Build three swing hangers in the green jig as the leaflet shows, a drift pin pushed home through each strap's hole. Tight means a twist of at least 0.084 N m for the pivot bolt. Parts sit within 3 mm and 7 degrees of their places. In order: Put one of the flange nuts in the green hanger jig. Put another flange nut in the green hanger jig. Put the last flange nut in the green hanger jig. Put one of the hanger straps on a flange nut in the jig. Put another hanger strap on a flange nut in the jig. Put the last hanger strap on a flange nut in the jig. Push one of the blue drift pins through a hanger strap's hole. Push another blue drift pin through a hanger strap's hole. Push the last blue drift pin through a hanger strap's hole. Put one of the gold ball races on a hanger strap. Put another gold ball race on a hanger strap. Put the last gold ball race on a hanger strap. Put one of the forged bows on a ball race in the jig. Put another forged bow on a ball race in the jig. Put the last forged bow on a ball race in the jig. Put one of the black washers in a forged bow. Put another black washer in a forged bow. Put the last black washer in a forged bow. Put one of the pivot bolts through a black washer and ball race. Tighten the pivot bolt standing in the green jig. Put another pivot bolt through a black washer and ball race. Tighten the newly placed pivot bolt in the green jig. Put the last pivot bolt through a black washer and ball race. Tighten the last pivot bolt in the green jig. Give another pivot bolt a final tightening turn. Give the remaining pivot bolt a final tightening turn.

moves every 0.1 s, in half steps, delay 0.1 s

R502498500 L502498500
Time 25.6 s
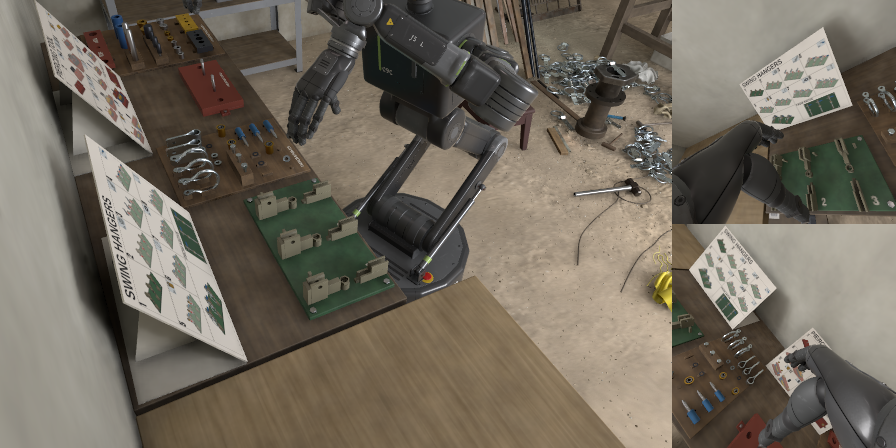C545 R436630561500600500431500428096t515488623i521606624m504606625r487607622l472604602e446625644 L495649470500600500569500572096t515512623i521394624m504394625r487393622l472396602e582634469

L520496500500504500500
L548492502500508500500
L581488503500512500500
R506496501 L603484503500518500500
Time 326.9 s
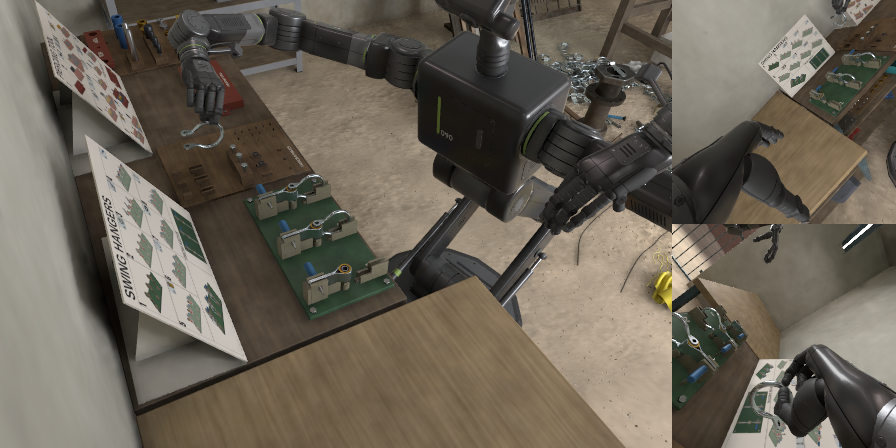C545 R441662485494582444552455428000t518538605i519554608m507545562r490543556l478542551e474657584 L597637398500600500598500521096t515512623i521394624m504394625r487393622l472396602e665652399

R572420456
R578430453500498500500e496468480
R584444449e496466476
R589456444e496468474
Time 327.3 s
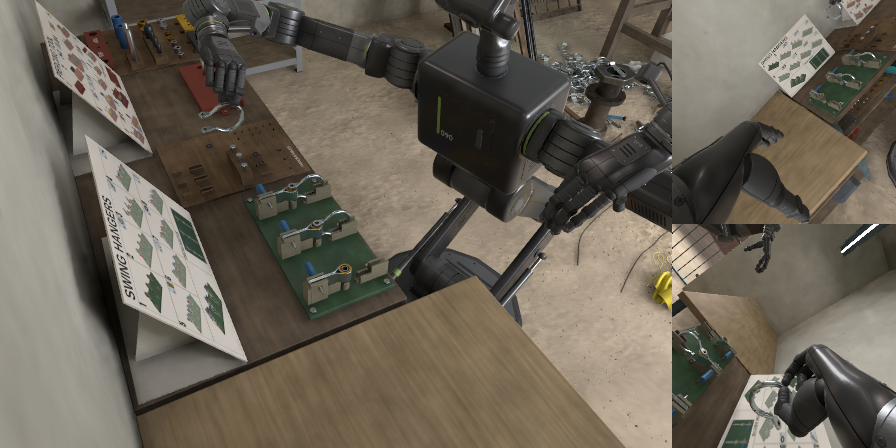C545 R455646476494583444553455428000t518538605i519554608m507545562r490543556l478542551e473652580 L597637398500600500598500521096t515512623i521394624m504394625r487393622l472396602e665652399

R593470444500500498500e496474472
R595480443e495476470
R595492442e495478466
R595504442498498500500e497476466
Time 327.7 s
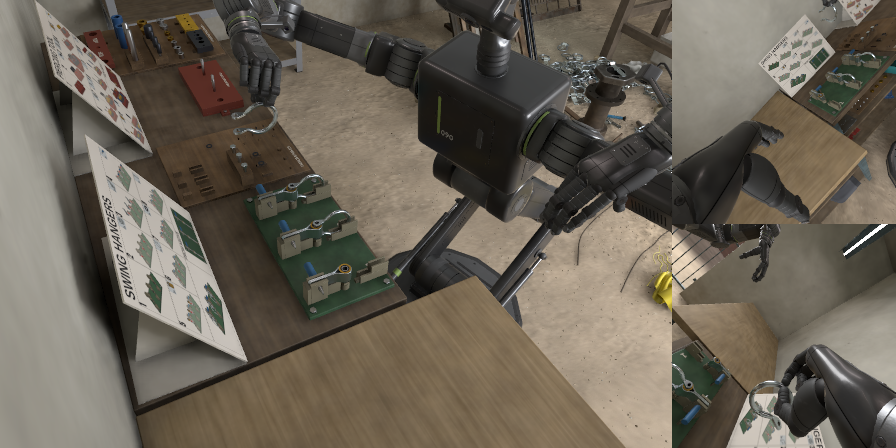C545 R474639464495583444553455428000t518538605i519554608m507545562r490543556l478542551e472646574 L597637398500600500598500521096t515512623i521394624m504394625r487393622l472396602e666651399

R593518444
R591528444
R592538446
R588548448e500476456
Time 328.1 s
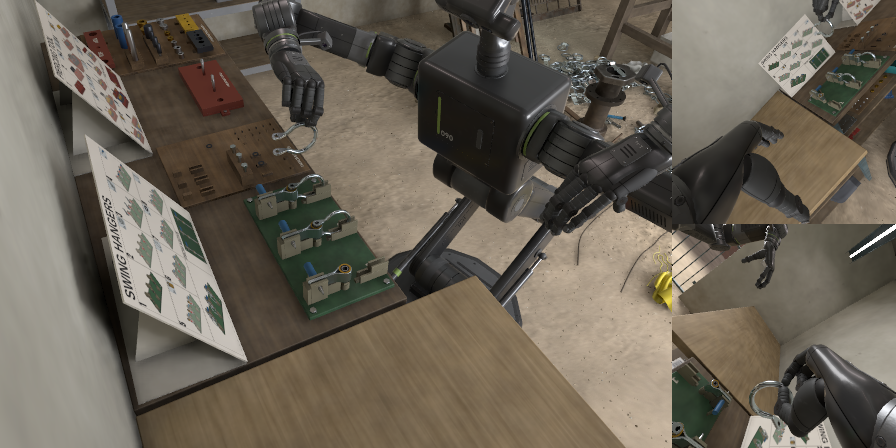C545 R493643451495583444553455428000t518538605i519554608m507545562r490543556l478542551e471641566 L597637398500600500598500521096t515512623i521394624m504394625r487393622l472396602e665652399

R582558453500498498500e502474456
R576566455e504476449
R569574458
R563580460t502517490i504482486
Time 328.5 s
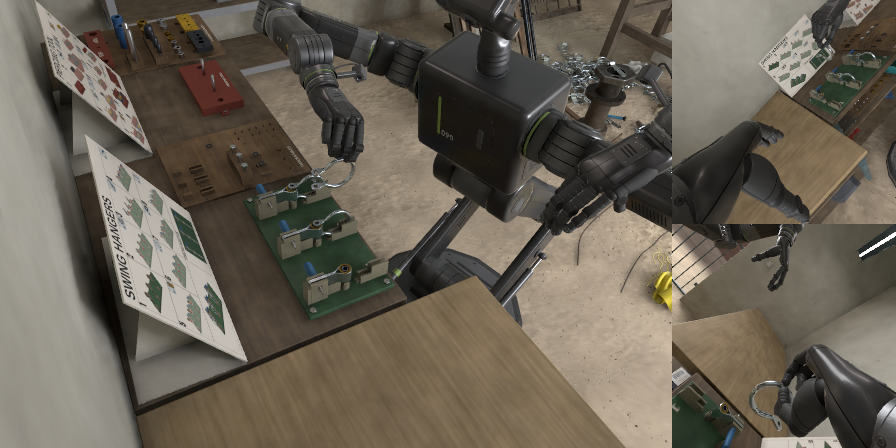C545 R510655441496583444553455429000t518538605i519554608m507545562r490543556l478542551e471636556 L597637398500600500598500521096t515512623i521394624m504394625r487393622l472396602e665652399

R557586467
R554592471
R544592476
R536588479
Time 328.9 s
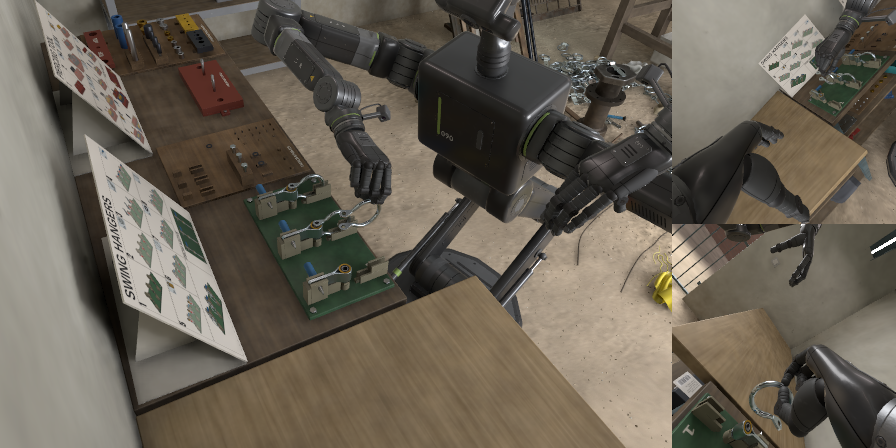C545 R523673433497583445554455429000t518538605i519554608m507545562r490543556l478542551e471637544 L598637397500600500598500521096t515512623i521394624m504394625r487393622l472396602e665652399

R525570486
R517548492
R508522499
R502506502
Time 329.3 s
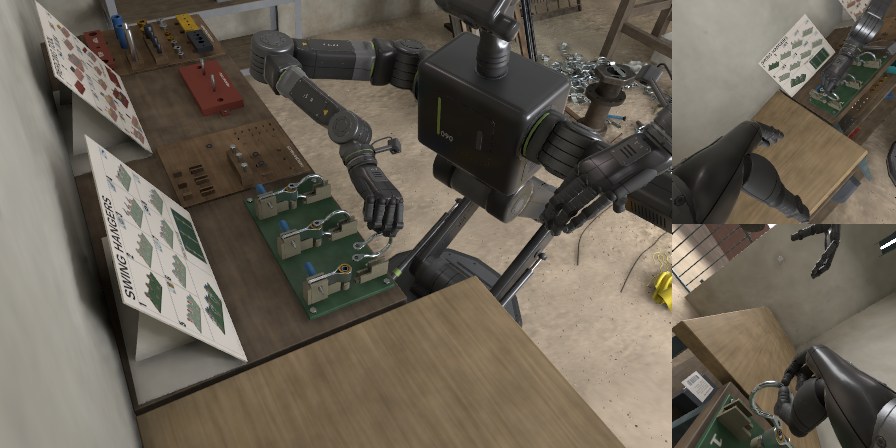C545 R528688429497583444553454429000t518538605i519554608m507545562r490543556l478542551e469652535 L597637397500600500598500521096t515512623i521394624m504394625r487393622l472396602e665652399

hold
hold
hold
hold
hold
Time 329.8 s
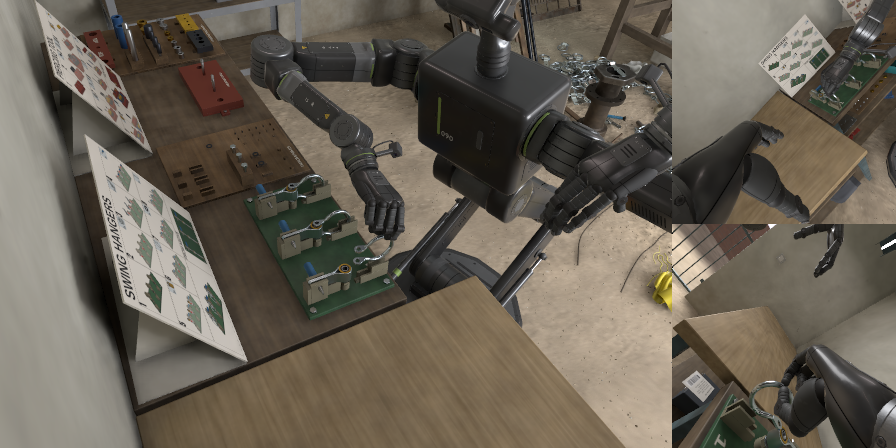C545 R529689429497583444553454429000t518538605i519554608m507545562r490543556l478542551e469654535 L597637397500600500598500521096t515512623i521394624m504394625r487393622l472396602e665652399

R498498504
hold
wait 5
R502508504500498500500
R502518504498494500500
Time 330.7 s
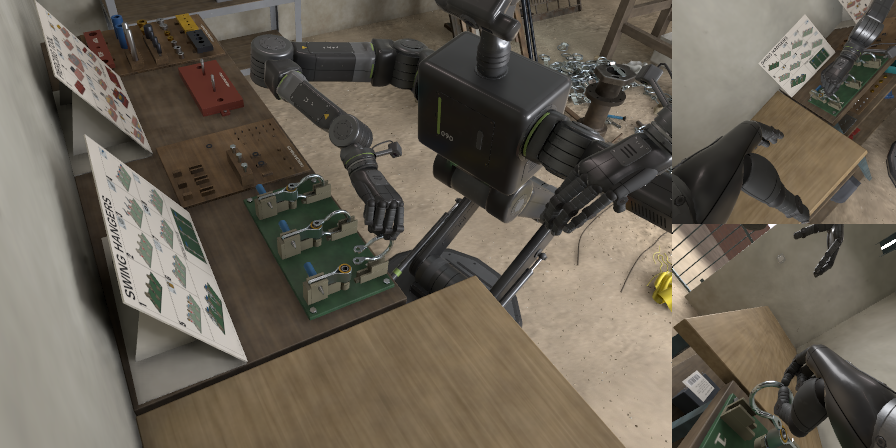C545 R529689429497583444553454429000t518538605i519554608m507545562r490543556l478542551e469654535 L597637398500600500598500521096t515512623i521394624m504394625r487393622l472396602e665652399

R502528502
R500528502
R500528502
R498522502
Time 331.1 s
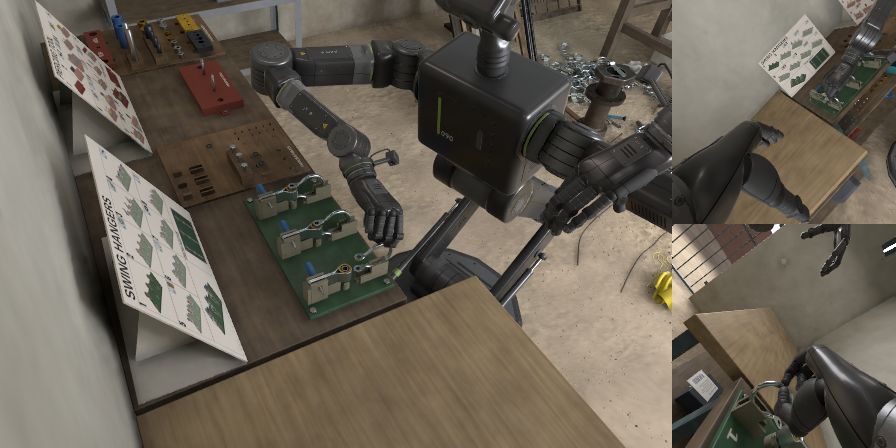C545 R529695429498583444555454431000t518538605i519554608m507545562r490543556l478542551e469658535 L597637397500600500598500521096t515512623i521394624m504394625r487393622l472396602e665652399

R494514501
R492506499
R490500499
R492496499
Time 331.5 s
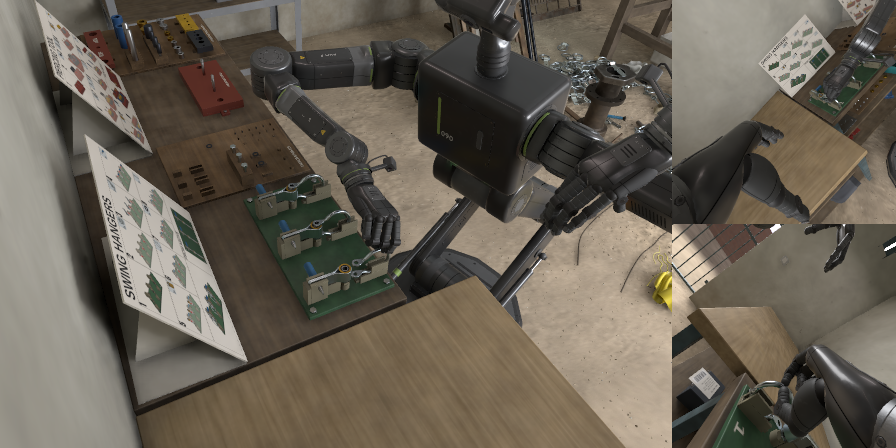C545 R528698429498582444555454431000t518538605i519554608m507545562r490543556l478542551e468661535 L597637398500600500598500521096t515512623i521394624m504394625r487393622l472396602e665652399

R490494499
R490496497
hold
hold
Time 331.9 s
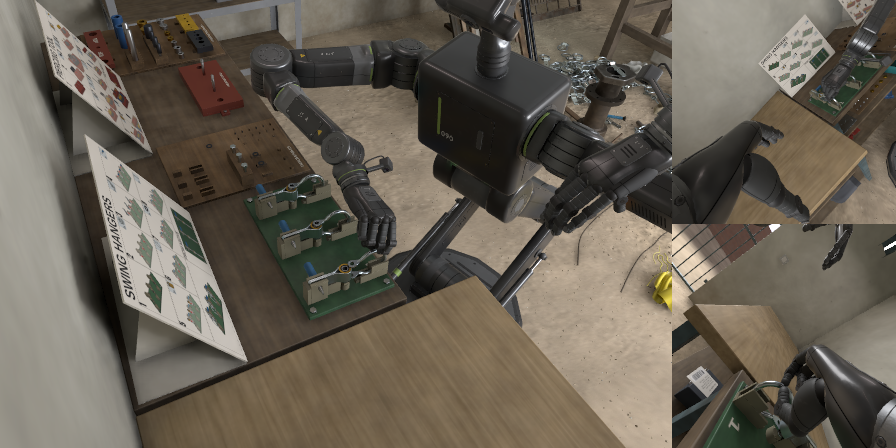C545 R526698428498582443555454431000t518538605i519554608m507545562r490543556l478542551e468660535 L597637398500600500598500521096t515512623i521394624m504394625r487393622l472396602e665652399

hold
Rt502516491
hold
R502496504
hold
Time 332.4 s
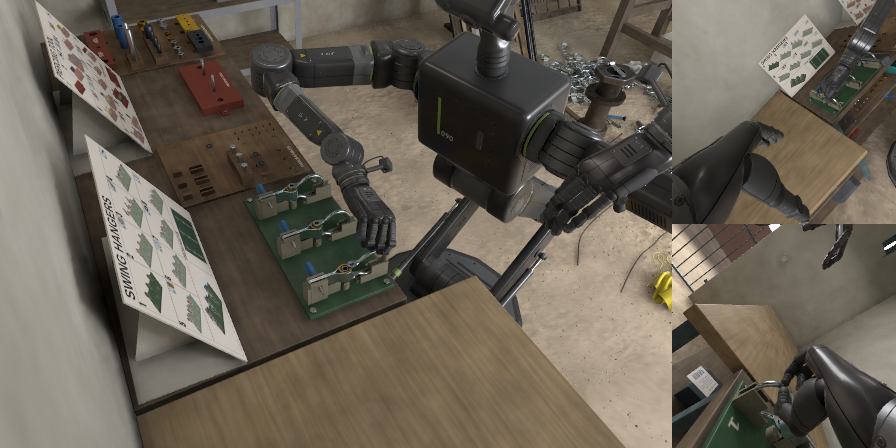C545 R526698428498582444555454431000t518538605i519553608m507545562r490543556l478542551e468659535 L597637398500600500598500521096t515512623i521394624m504394625r487393622l472396602e665652399

hold
hold
R494498499
R488498497
R486500495
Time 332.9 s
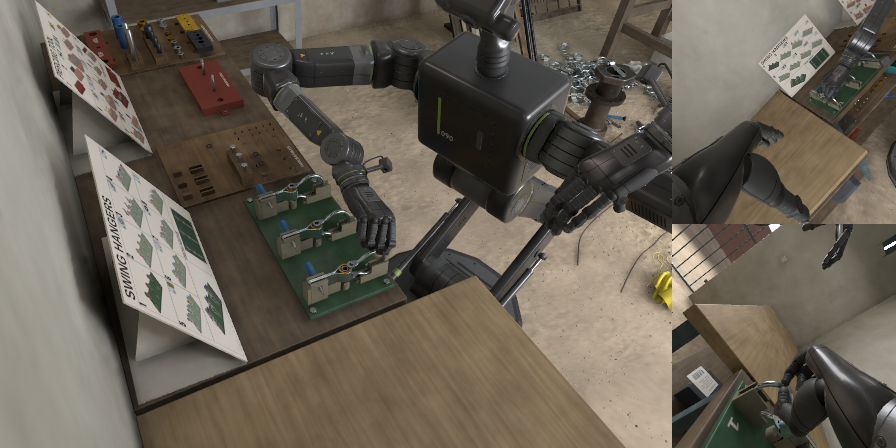C545 R525698427498583444555454431000t518538605i519553608m507545562r490543556l478542551e468659535 L597637398500600500598500521096t515512623i521394624m504394625r487393622l472396602e665652399

R488500497
hold
R498498502
hold
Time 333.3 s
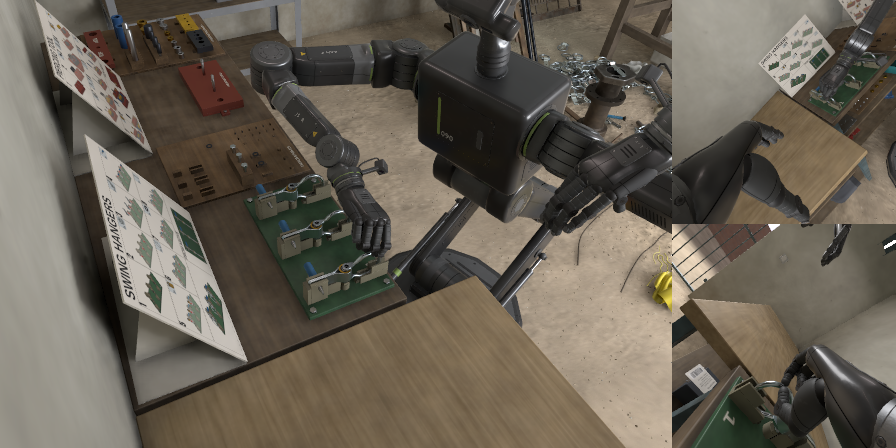C545 R523698426498583444555454431000t518538605i519553608m507545562r490543556l478542551e468658535 L597637398500600500598500521096t515512623i521394624m504394625r487393622l472396602e665652399

hold
Rt501509496i502490493
Rt499500500i500499500
Rt500499500i500501500
Rt500498500i500502500
Ri500502499
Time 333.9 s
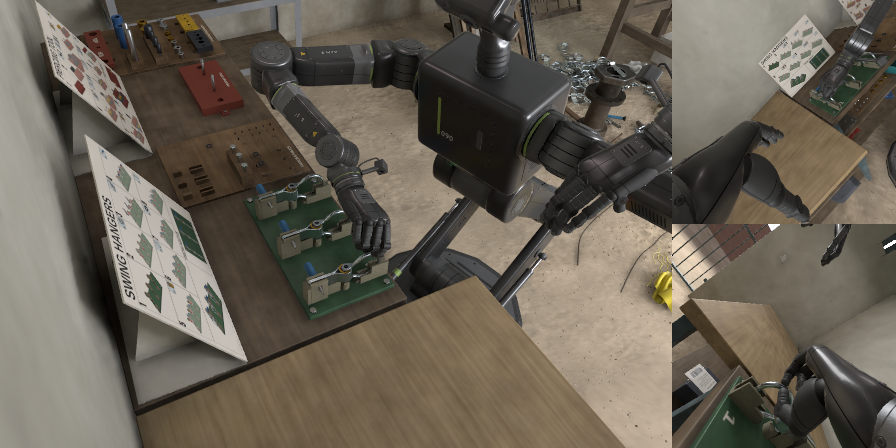C545 R523698426498582443555454431000t517536606i519555608m507545562r490543556l478542551e468658535 L597637398500600500598500521096t515512623i521394624m504394625r487393622l472396602e665652399

Rt500497500i500502500
Rt500492501i499510500m500499504r500499504l500499503
Rt500491500i499510500m500498507
Rt500495500m500499508r500498507l501498506
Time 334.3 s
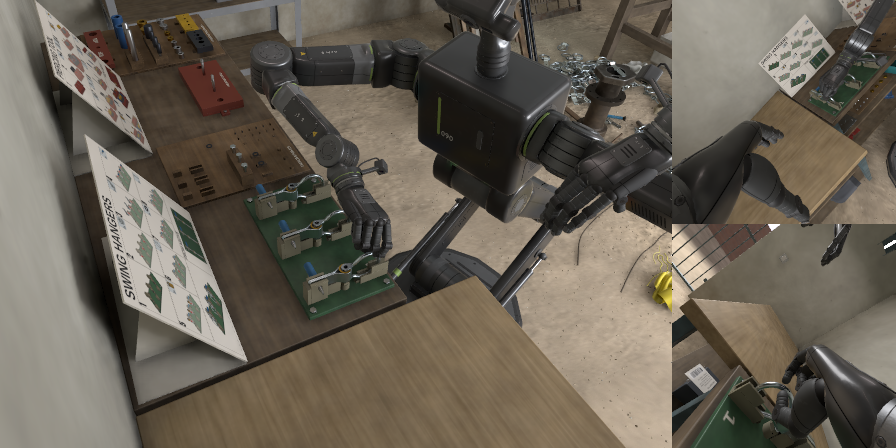C545 R523698426498583444555454431008t517530606i518561608m507545564r490542558l478541552e468658535 L597637397500600500598500521096t515512623i521394624m504394625r487393622l472396602e665652399

Ri499503500m500499507l500499504
Rm500500505r500501503l500500503
Rr500500502l500500502
Rr500500502
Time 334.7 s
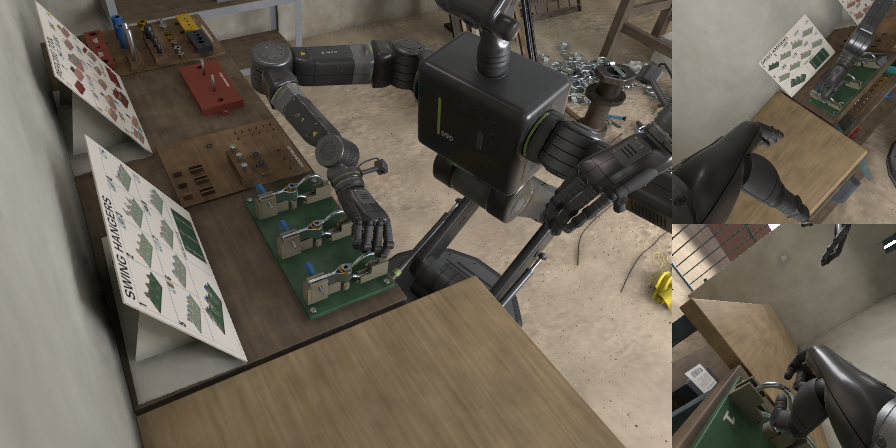C545 R523698426498583444555454431012t517527606i517566608m507543573r490541563l478540557e468658535 L597637398500600500598500521096t515512623i521394624m504394625r487393622l472396602e665652399

Rm500500501r500499502
Rl500500501
R498496504t500499501i500501500
R495478508502500500500
R487460517504502500500l501499501
R469458537510502499500t500499500e509402537
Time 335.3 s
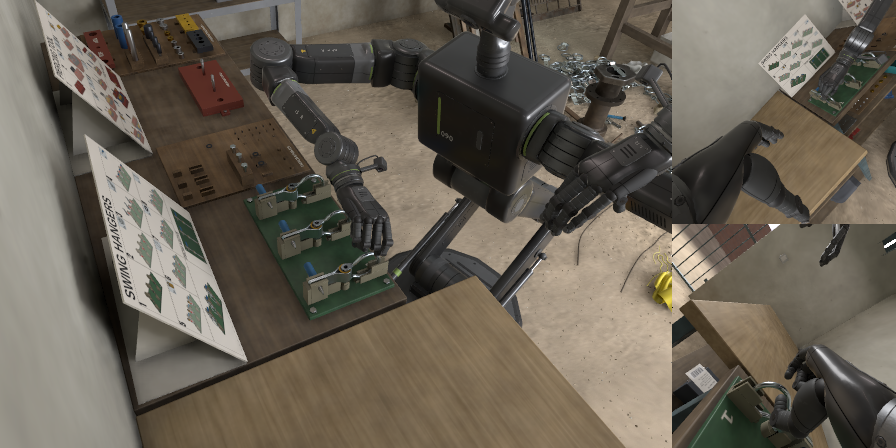C545 R522696427498583444555454430013t517527607i517567608m507543574r490541566l478540559e468656536 L597637397500600500598500521096t515512623i521394624m504394625r487393622l472396602e665652399

R453468556514502501500e523370552 Le504498504
R449474559512502501500e536360549
R460486548510502499500
R463490537508502499500e576354499
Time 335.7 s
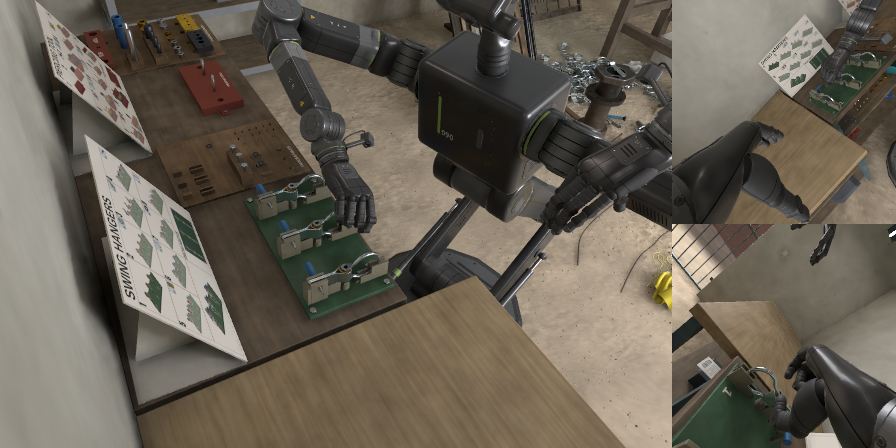C545 R514690437497587451554460426014t517526607i517567608m507543574r490541566l479539560e472634545 L598637398500600500598500521096t515512623i521394624m504394625r487393622l472396602e666651399

R463490535506502499500e576378495
R463492541508502499500e553424509
R464494543508502499500e519472530
R462496545508502501500e496504545
